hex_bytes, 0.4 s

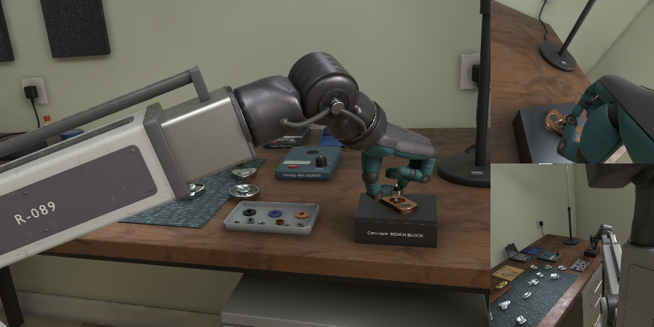R 191 286 666, 9 98 16, 90 -15 40, 0, tips 18 32 104, 18 62 105, 7 33 72, -8 29 66, -17 31 58. Base. Camera 348, -3 31 95, 100 10 0

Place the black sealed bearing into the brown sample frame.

7F17FB84B86E81E811FE5800800800800800800800800800800800800800800800800800800
